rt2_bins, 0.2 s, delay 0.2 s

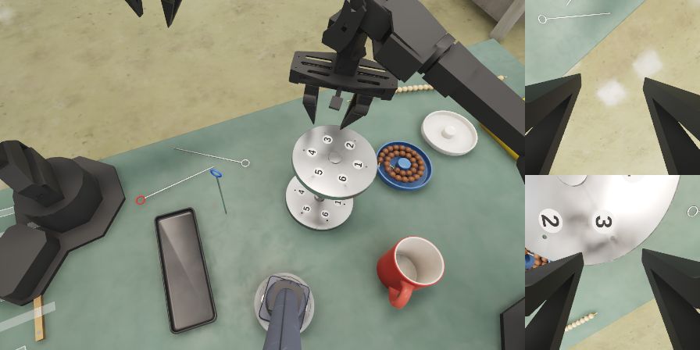R 285 10 182, -5 1 -100, -7 100 1, 44. L 299 301 306, 2 9 -100, 7 99 9, 47. Camera -72 18 599, 46 14 -88, 30 -95 1

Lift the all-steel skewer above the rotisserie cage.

0 127 117 141 151 139 169 139 125 123 115 129 132 101 139
